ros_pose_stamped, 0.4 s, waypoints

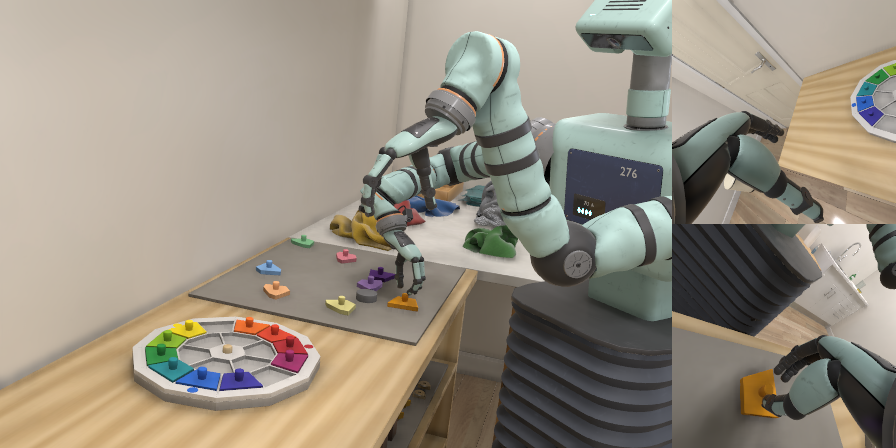R 256 -331 51, 0 0 -100, -5 100 0, 26, tips 13 20 104, 20 58 105, 6 58 105. L 575 52 327, 0 0 -100, -100 0 0, 81, tips 13 10 103, 18 -89 104, 3 -89 105. Base. Camera 1074 733 504, -50 -83 -24, -87 50 8
right_pose: {position: {x: 0.2559, y: -0.3309, z: 0.0511}, orientation: {x: 0.023, y: -1.000, z: 0.002, w: 0.001}}
right_gripper: {position: 0.0257}
right_thumb: {thumb_x: 0.0128, thumb_y: 0.0201, thumb_z: 0.1044}
right_index: {index_x: 0.0198, index_y: 0.0583, index_z: 0.1049}
right_middle: {middle_x: 0.0058, middle_y: 0.0585, middle_z: 0.1052}
left_pose: {position: {x: 0.5750, y: 0.0525, z: 0.3266}, orientation: {x: 0.707, y: -0.707, z: -0.001, w: 0.000}}
left_gripper: {position: 0.0806}
left_thumb: {thumb_x: 0.0127, thumb_y: 0.0103, thumb_z: 0.1033}
left_index: {index_x: 0.0178, index_y: -0.0890, index_z: 0.1043}
left_middle: {middle_x: 0.0034, middle_y: -0.0895, middle_z: 0.1053}
base: {forward: 0.0000, left: 0.0000, turn_left: 0.000}

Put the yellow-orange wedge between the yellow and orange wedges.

right_pose: {position: {x: 0.2564, y: -0.3310, z: 0.0329}, orientation: {x: 0.023, y: -1.000, z: 0.003, w: 0.001}}
right_gripper: {position: 0.0137}
right_thumb: {thumb_x: 0.0129, thumb_y: 0.0266, thumb_z: 0.1045}
right_index: {index_x: 0.0199, index_y: 0.0525, index_z: 0.1050}
right_middle: {middle_x: 0.0058, middle_y: 0.0512, middle_z: 0.1053}
left_pose: {position: {x: 0.5748, y: 0.0522, z: 0.3267}, orientation: {x: 0.707, y: -0.707, z: -0.001, w: 0.000}}
base: {forward: 0.0000, left: 0.0001, turn_left: 0.000}
